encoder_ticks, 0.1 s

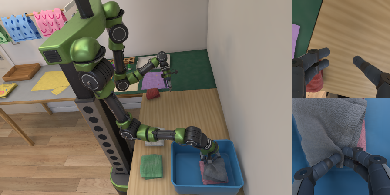R joints 15 6 99 12 -61 162, 571 -333 65, 8 -1 -100, -100 -1 -8, 2, tips 0 -9 143, 12 10 146, -12 10 145. L joints 24 -17 129 47 -108 103, 349 243 111, 3 -7 -100, 33 -94 7, 42, tips 0 30 145, 12 -29 147, -12 -29 147. Torso joints 662. Base. Camera 446 -897 1062, -18 73 -66, 98 9 -17
2224,2113,3169,2190,1353,3894,2,0,-9,143,12,10,146,-12,10,145,2316,1859,3513,2585,816,3222,42,0,30,145,12,-29,147,-12,-29,147,662,0,0,2048

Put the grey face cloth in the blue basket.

2225,2108,3175,2183,1347,3901,0,0,-6,142,12,6,144,-12,7,144,2316,1859,3513,2585,816,3222,42,0,31,145,12,-29,147,-12,-29,147,662,0,0,2048
